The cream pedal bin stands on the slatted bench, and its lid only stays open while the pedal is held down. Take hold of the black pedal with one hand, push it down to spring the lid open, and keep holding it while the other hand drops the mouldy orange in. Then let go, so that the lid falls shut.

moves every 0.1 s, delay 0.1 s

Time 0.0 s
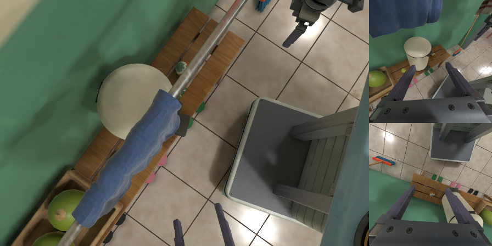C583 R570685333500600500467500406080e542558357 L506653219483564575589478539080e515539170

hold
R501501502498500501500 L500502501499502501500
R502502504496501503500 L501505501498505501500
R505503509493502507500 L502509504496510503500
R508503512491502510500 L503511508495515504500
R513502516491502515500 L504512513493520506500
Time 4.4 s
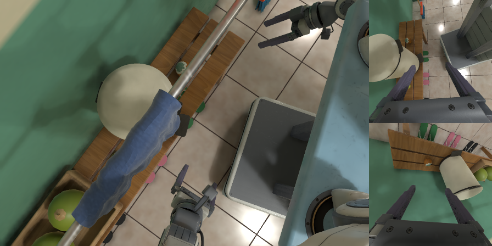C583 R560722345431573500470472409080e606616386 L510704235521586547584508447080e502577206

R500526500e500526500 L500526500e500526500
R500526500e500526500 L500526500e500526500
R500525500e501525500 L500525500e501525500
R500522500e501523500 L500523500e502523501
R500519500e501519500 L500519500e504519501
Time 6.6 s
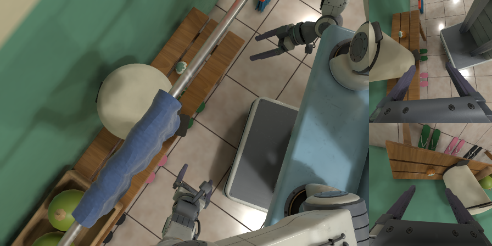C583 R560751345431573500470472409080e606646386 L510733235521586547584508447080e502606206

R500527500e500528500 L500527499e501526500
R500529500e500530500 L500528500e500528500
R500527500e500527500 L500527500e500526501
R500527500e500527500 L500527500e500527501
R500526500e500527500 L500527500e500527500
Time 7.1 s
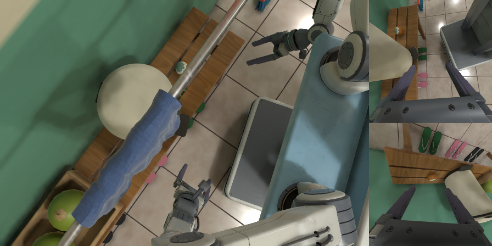C583 R560763345431573500470472409080e606658386 L510745235521586547584508447080e502618206

R500527499e501528500 L500527500e500527500
R500527500e501528500 L500527500e500527500
R500527500e501528500 L500527500e500527500
R500527500e500527500 L500527500e500526500
R500526500e500526500 L500526500e500526501
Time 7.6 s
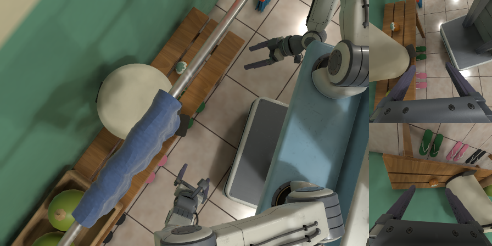C583 R560775345431573500470472409080e606670386 L510757235521586547584508447080e502630206

R500525500e500525500 L500525500e501525501
R500526500e500527500 L500526500e500526500
R500526500e500526500 L500526500e500526500
R500526500e500526500 L500525500e500525500
R500525500e500526500 L500525500e500525500
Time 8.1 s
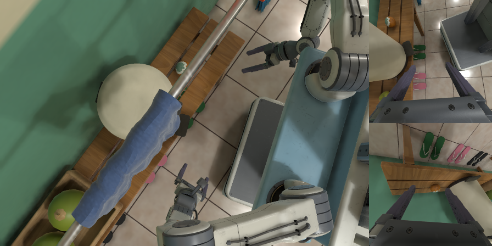C583 R560786345431573500470472409080e606681386 L510768235521586547584508447080e502642206

R500524500e501524500 L500524500e501523500
R500520500e501520500 L501520500e503521501
R500514500e501515500 L500515500e504515501
R500508500 L500508500
R500503500
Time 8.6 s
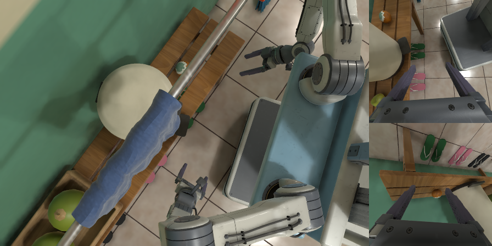C583 R560795345431573500470472409080e606689386 L510777235521586547584508447080e503650206

hold
hold
hold
hold
hold
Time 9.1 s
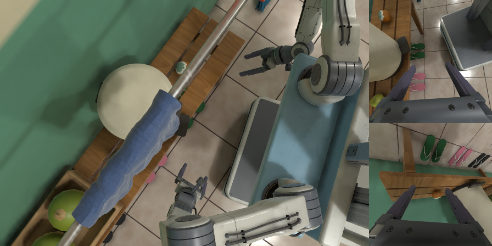C583 R560796345432573500470472409080e606689386 L510778235521586547584508447080e503650206

hold
hold
hold
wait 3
R499500500 L500503500499503501500
R497500500 L501506501498506502500
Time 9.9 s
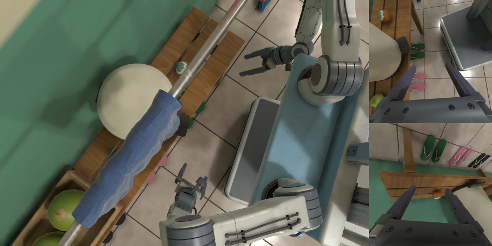C583 R560796345432573500470472409080e606689386 L510778235521586547584508447080e503650207

R496500500 L501508505497513504500
R494501500 L502509509496518506500
R492501500 L502507514495525508500
R489501500501500499500 L502506516494530510500
R487501500 L501503518493534512500
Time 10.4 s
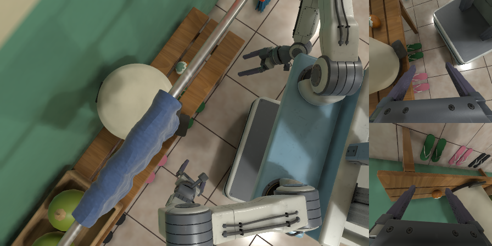C583 R558796345432573500470472409080e599689386 L511781239525590536568511427080e502650218

R484501499502499499500 L501502518493536513500
R482501500 L501501518493536514500
R479501500502499499500 L501501517494536514500
R477501500502500499500 L500501517494536514500
R475501499503500499500 L499501516493536514500
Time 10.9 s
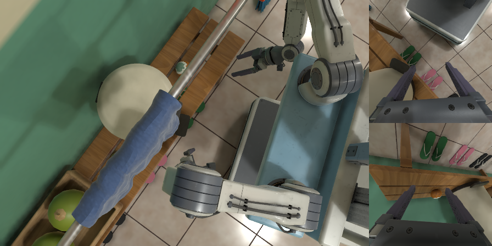C583 R550796345433574501471475408080e582689384 L511782246519597514518510402080e507647237

R473501498504500499500 L498501516493535514500
R472501498504500499500 L498500516493535515500
R472501498505500499500 L498501516493535515500
R472501498505501499500 L498501516493535516462
R472501497505501499500 L498502516493535516500
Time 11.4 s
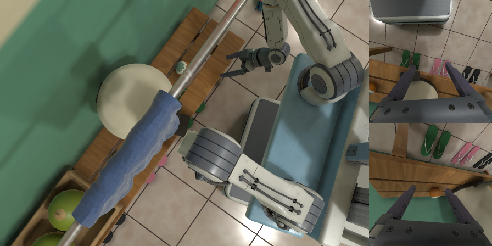C583 R539797344434575506470481407080e558687373 L510782253500600497464497407080e516645254

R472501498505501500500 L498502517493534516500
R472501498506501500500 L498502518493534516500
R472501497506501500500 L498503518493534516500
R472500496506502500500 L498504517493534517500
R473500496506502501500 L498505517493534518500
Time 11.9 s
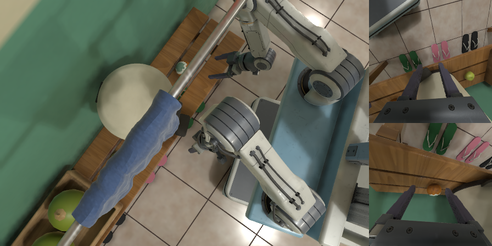C583 R526797342435575513468488406080e539686357 L510783261473596493426475438042e526649269

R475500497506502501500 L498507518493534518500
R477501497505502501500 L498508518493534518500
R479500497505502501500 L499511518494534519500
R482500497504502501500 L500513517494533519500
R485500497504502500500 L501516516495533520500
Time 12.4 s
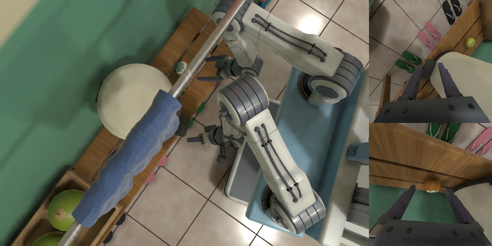C583 R516797341434572521466496406080e530685342 L509787269447585504416448484042e533664283

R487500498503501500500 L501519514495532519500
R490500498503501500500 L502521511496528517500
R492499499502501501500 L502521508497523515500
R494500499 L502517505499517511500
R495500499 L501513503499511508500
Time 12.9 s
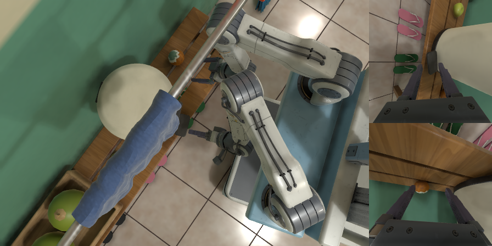C583 R511797340434571525464499407080e526685335 L509795274433570525433429522042e536689291

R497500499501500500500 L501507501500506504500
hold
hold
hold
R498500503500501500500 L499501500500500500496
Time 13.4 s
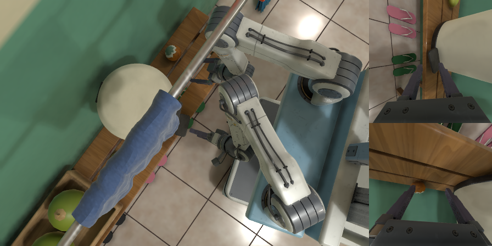C583 R510797340434571526464500407080e526685334 L510798274432567530439425527042e536694291

R496501505500503500500 L498501501
R491502510500505500500 L497502503500500500496
R488503513500507500500 L496502504500499500500
R484504517500511500500 L494504505500499500496
R483505519500514500500 L492505505
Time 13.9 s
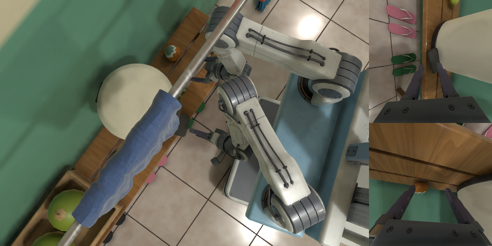C583 R507798343436571530458500409080e526684332 L509799275432567530439425527031e535694290

R480506522500517500500 L490507506500499500500
R478507525500519500500 L489508506
R472510530500518500500 L488510507500499500500
R468514533500516500500 L488510506500499500500
R468519532500510500500 L489510505
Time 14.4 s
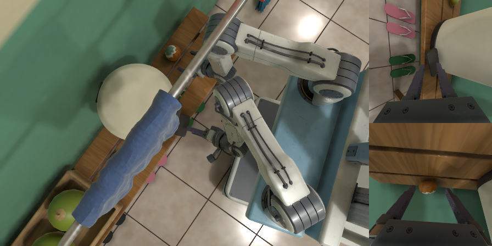C583 R497802354445571545437500423080e524684328 L504802278431566529439425526031e531695288

R471522528 L491509505
R478523522 L493507503
R482520517 L494506503
R488515512 L496504501
R492510507 L497503501
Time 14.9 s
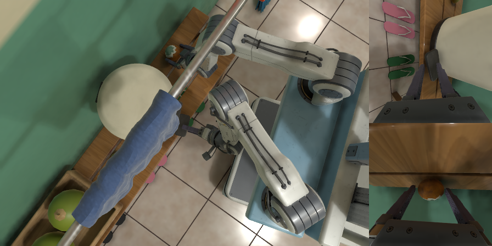C583 R486811365448571548432500427080e525693332 L500806279431567528438425525031e529696287

hold
hold
hold
R500500500500500500496 L500500500500500500496
hold
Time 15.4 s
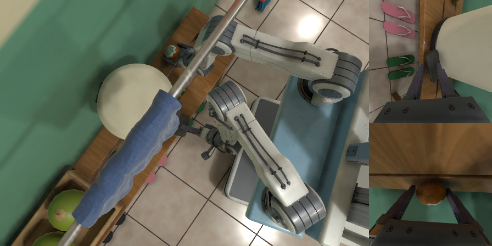C583 R484813366448571548432500427079e525695332 L500806279431567528438425525031e528697286

R500500500500500500496 L500500500500500500496
hold
R500500500500500500496 L500499500500500500496
hold
R500500500500500500496 L500499501500500500496
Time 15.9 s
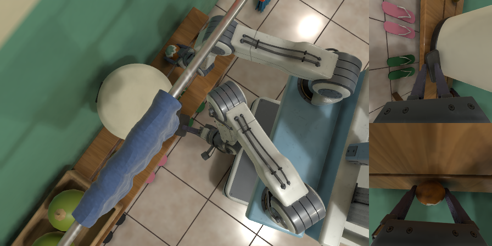C583 R484813366448570548432500427070e525695332 L500806279431567528438426526019e528697286

hold
R500499500500500500496
R500495500 L499503501
R500489499500500500506 L499508501500500500506
R500478495 L499513501
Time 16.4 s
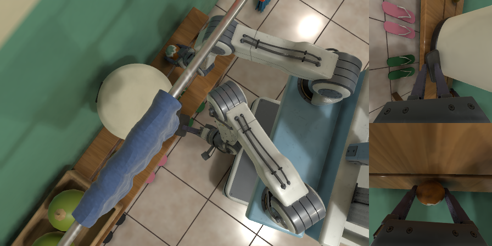C583 R484811366448571548432500427068e525693332 L500806279431566528439425525018e529697287

R499468489 L499519501
R500459481500500500506 L499523501
R499455475 L499524500
R500459475 L499521500
R500468479 L499518500
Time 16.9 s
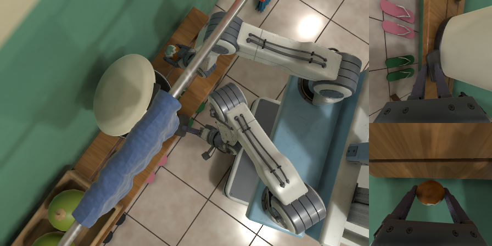C583 R484795358448571548432500427067e525677325 L500812280429565529440424524019e529703286

R500481487 L499513500
hold
hold
hold
R500495500
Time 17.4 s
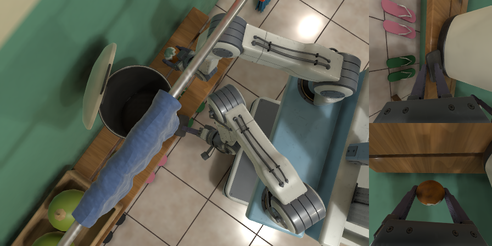C583 R484790355448571548432500427067e525672322 L500814280430565529440424525019e529705286

R500488500
R499477499
R498467499
R498455497500499500500
R498445496
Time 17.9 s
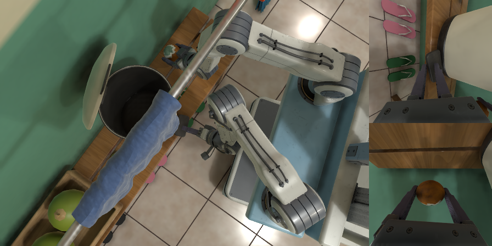C583 R484780354448571548432500427067e528662321 L500814280430565529440424525019e529705286

R497438494500498500500
R496435493500498500500
R495435490500495500500
R494435487500493500500
R492436483500490500500
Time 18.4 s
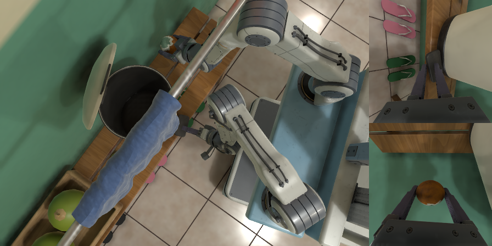C583 R483752351445571545436500423067e542638317 L500814280430565529440424525019e529705286

R490438479500489500500
R487440473500486500500
R485444467500484500500
R483449460500482500500
R480456453500480500500
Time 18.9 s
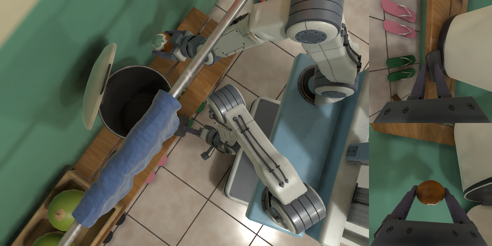C583 R477726339437571533454500411067e560623311 L500814280430565529440424525019e529705286

R477466446500479500500
R475476441500478500500
R474488438500478500500
R474498437500478500500
R475510438500479500500
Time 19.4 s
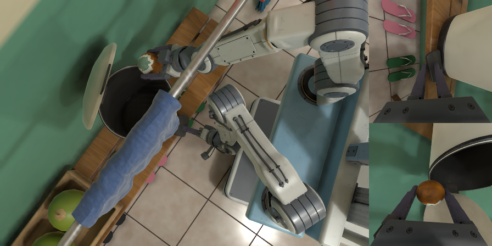C583 R467717313430571511484500401067e564621305 L500814280430565529440424525019e529705286

R477518441500481500500
R481523451499484500500
R485524461499488500500
R490520474499492500500
R493516483
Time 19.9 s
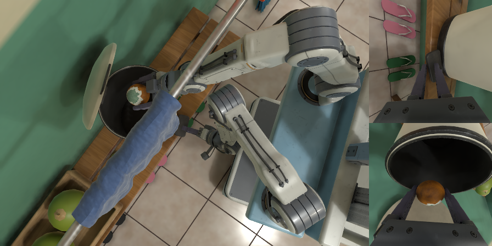C583 R459726293430571495507500400067e554627300 L500814280430565529439424525019e529705286

R497509492500498500500
hold
hold
hold
R500500500500500500513 L500506500499500498490
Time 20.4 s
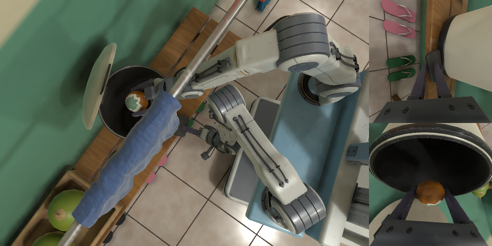C583 R459728291430571494508500400067e552628299 L500814280430565529439424525019e529705286

hold
hold
hold
R500498501
R501495503
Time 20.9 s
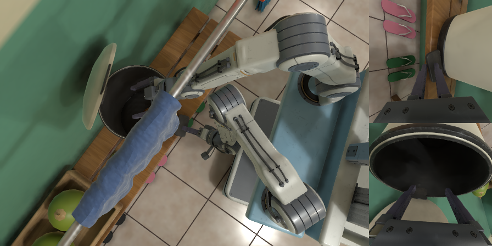C583 R459728291430571494508500400080e552628299 L500814280430565528440424525018e529705286

R504489507500502500500
R509483513500503500500
R515479522500505500500
R522478533500506500500
R529482542500508500500
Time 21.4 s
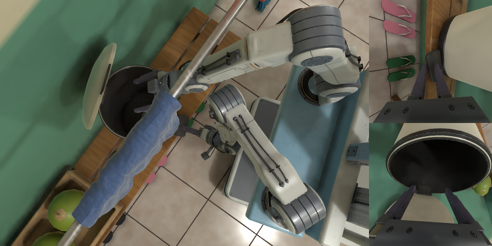C583 R463721298429571497503500400080e559623302 L500814280430565528440424525018e529705286

R533488549500510500500
R535494552500512500500
R536499553500513500500
R536503553500513500500
R536506551500513500500
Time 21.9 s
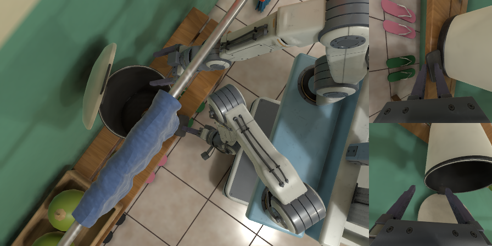C583 R478718320430570509487499401080e570617308 L500814280430565528440424525018e529705286

R533506547500512499500 L501504500499500498523
R528506540500511499500 L504500498
R521505530500508500500 L508492497
R515503520501506500500 L513482494
R509502512 L518477492
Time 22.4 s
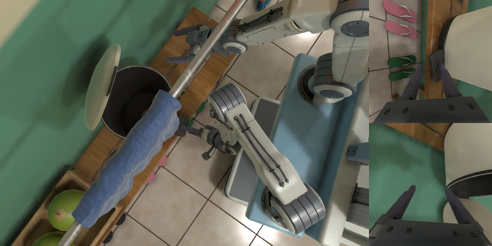C583 R490720336432571519472499404080e575616312 L502812279431566528439425525041e531703287

L521473491
L522472491
L520472492
L518476492
L515479494
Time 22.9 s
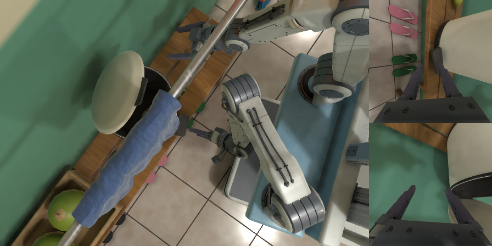C583 R491720337432571520471500404080e575616312 L511800275431567528438426525041e540695292

L512484495
L509489497
L506493498
hold
hold
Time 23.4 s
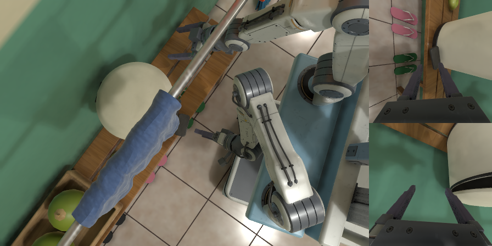C583 R491720337432571520471500404080e575616312 L515795274431567528438425525041e545692295

hold
hold
hold
hold
hold
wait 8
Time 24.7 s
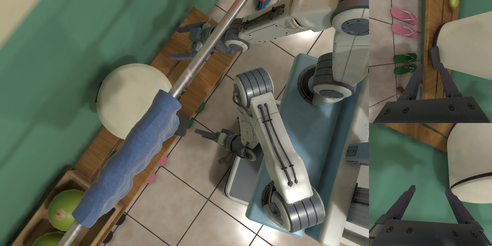C583 R491720337432571520471500404080e575616312 L515795274431567528438425525041e545692295

done
